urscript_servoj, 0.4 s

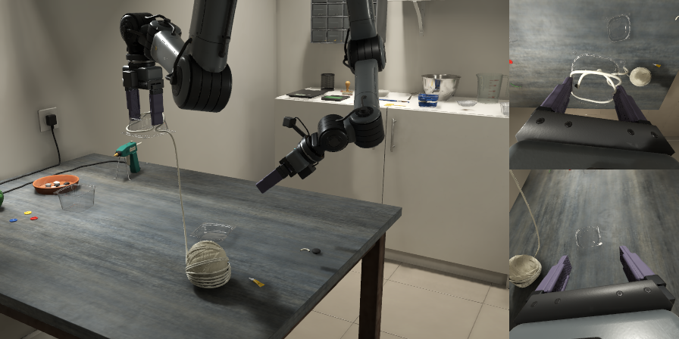R joints -4 18 -108 83 83 -31 -151, 142 -41 168, 76 12 -64, 16 -99 0, 88. L joints 4 10 -33 111 31 -111 84, 389 127 336, 0 0 -100, -99 16 0, 75. Torso joints 697. Base. Camera -529 1090 592, 51 -81 -29, -85 -53 -2
servoj([-0.0634, 0.3202, -1.8857, 1.4407, 1.4475, -0.5445, -2.6309]) # right
rq_move(16) # right
servoj([0.0659, 0.1829, -0.5713, 1.9420, 0.5359, -1.9455, 1.4733]) # left
rq_move(51) # left
set_torso([0.697])
set_base([0.000, 0.000, 0.0000])

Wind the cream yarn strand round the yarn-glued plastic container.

servoj([-0.0637, 0.3202, -1.8857, 1.4415, 1.4489, -0.5444, -2.6324]) # right
servoj([-0.0119, 0.1741, -0.4447, 2.0705, 0.3598, -2.0113, 1.5329]) # left
rq_move(58) # left
